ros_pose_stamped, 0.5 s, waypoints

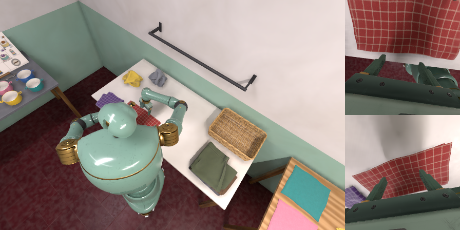R 480 -143 77, -4 13 -99, -84 -55 -4, 87. L 409 0 73, 10 -9 -99, -84 -54 -3, 87. Base. Camera -300 -138 1288, 49 -16 -86, -21 -98 6
right_pose: {position: {x: 0.4801, y: -0.1429, z: 0.0773}, orientation: {x: -0.878, y: 0.474, z: 0.051, w: 0.049}}
right_gripper: {position: 0.0874}
left_pose: {position: {x: 0.4088, y: -0.0005, z: 0.0735}, orientation: {x: 0.876, y: -0.478, z: 0.063, w: 0.015}}
left_gripper: {position: 0.0872}
base: {forward: 0.0000, left: 0.0000, turn_left: 0.000}

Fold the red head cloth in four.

right_pose: {position: {x: 0.5037, y: -0.1313, z: 0.0589}, orientation: {x: -0.895, y: 0.437, z: 0.074, w: 0.041}}
left_pose: {position: {x: 0.4149, y: -0.0307, z: 0.0560}, orientation: {x: 0.895, y: -0.438, z: 0.074, w: 0.035}}
left_gripper: {position: 0.0918}
